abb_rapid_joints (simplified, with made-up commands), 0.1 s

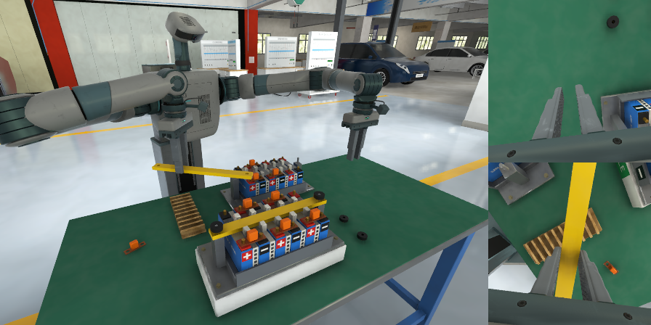R joints 96 51 -79 138 -75 98 -129, 407 -225 208, -1 -1 -100, 60 -80 0, 29. L joints 99 42 -95 78 96 -92 20, 701 328 177, -1 0 -100, -28 -96 0, 21. Torso joints 661. Base. Camera 1059 -518 538, -69 59 -42, 65 76 -2
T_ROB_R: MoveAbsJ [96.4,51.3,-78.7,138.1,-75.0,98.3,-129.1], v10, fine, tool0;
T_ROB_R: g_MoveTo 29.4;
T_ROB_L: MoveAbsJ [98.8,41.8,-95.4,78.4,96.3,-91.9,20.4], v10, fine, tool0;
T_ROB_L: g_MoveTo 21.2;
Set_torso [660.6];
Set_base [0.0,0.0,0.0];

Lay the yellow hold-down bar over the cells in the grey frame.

T_ROB_R: MoveAbsJ [95.9,39.9,-79.1,134.1,-76.5,97.1,-132.3], v500, fine, tool0;
T_ROB_R: g_MoveTo 0.0;
T_ROB_L: MoveAbsJ [98.7,41.9,-95.4,78.5,96.3,-91.8,20.4], v10, fine, tool0;
T_ROB_L: g_MoveTo 21.8;
Set_torso [661.5];
